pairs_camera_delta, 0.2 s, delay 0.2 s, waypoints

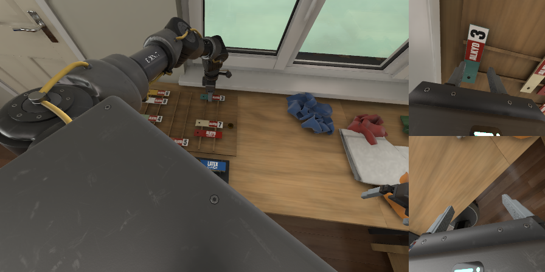R 574 227 520, 0 50 87, 77 56 -32, 110. L 35 -225 914, 0 51 86, -12 86 -50, 50. Head 40 60. Camera 1459, 0 -50 -87

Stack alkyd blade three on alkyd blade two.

R: position x=+0 y=+0 z=-1 rotation rx=+0.0 ry=+0.3 rz=+0.7 | L: position x=+3 y=-10 z=+8 rotation rx=+0.3 ry=+0.2 rz=-0.2 | head pan=-0.1 tilt=-0.1
